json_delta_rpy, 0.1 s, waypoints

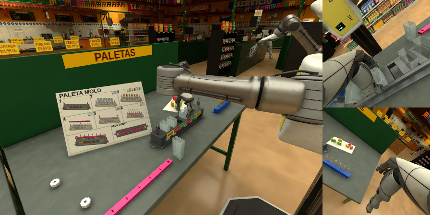R 371 -564 1152, 0 0 -100, 100 0 0, 104, tips 9 -10 133, 25 112 135, 7 113 135, -11 113 131. L 571 52 894, 1 1 -100, 100 0 1, 49, tips 13 -18 134, 25 -83 136, 7 -83 136, -11 -47 60. Base. Camera 122 742 1328, 60 -67 -44, -75 -67 -1

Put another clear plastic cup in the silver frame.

{"right": {"position": {"x": -0.2, "y": 0.2, "z": 0.2}}, "left": {"position": {"x": 0.2, "y": -0.1, "z": 0.1}, "rotation": {"roll": -0.1, "pitch": 0.0, "yaw": 0.0}, "grip": 0.33, "thumb": {"thumb_x": 0.0, "thumb_y": -3.0, "thumb_z": -0.1}, "index": {"index_x": 0.0, "index_y": 2.0, "index_z": -0.5}, "middle": {"middle_x": 0.0, "middle_y": 2.0, "middle_z": -0.5}, "ring": {"ring_x": 0.0, "ring_y": -0.1, "ring_z": 0.0}}, "base": {"forward": -0.6, "left": 0.5, "turn_left": 0.0}}
